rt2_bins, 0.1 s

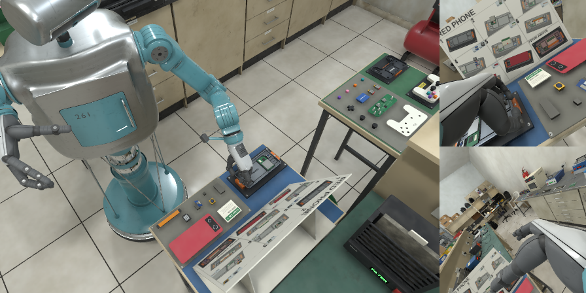R 449 -67 428, 47 85 -23, 84 -51 -19, 96, tips 15 -12 123, 21 106 124, 4 106 125. L 452 348 36, 10 -19 -98, -95 -32 -3, 12, tips 18 -28 107, 17 -66 108, 6 -44 74. Base. Camera 907 107 930, -54 22 -81, 40 91 -2

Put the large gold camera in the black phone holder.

0 128 128 128 128 128 128 0 128 128 128 128 128 128 128 128 128 132 114 126 118 124 128 224 128 128 128 128 128 128 128 128 128 128 128 128
